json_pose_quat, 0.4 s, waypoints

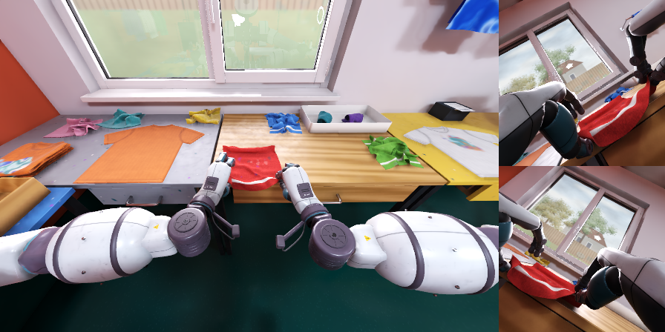R 657 -109 813, 78 14 -61, 61 10 79, 0, tips 21 48 154, 31 64 155, 6 62 154. L 684 75 802, 76 -11 -64, -63 11 -77, 60, tips 21 -18 153, 30 -98 155, 5 -99 155. Base. Head 0 42. Camera 266 0 1221, 74 0 -67, 0 -100 0
{"right": {"position": [0.657, -0.109, 0.813], "rotation": [0.280, 0.580, 0.686, 0.339], "gripper": 0.000, "thumb": [0.021, 0.048, 0.154], "index": [0.031, 0.064, 0.155], "middle": [0.006, 0.062, 0.154]}, "left": {"position": [0.684, 0.075, 0.802], "rotation": [0.279, -0.585, 0.692, -0.317], "gripper": 0.060, "thumb": [0.021, -0.018, 0.153], "index": [0.030, -0.098, 0.155], "middle": [0.005, -0.099, 0.155]}, "base": [0.000, 0.000, 0.000], "head": [0.001, 0.732]}

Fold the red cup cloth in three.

{"right": {"thumb": [0.022, 0.060, 0.150], "index": [0.030, 0.054, 0.151]}, "left": {"position": [0.682, 0.073, 0.799], "gripper": 0.047, "thumb": [0.021, -0.024, 0.153], "index": [0.030, -0.090, 0.155], "middle": [0.005, -0.091, 0.155]}}
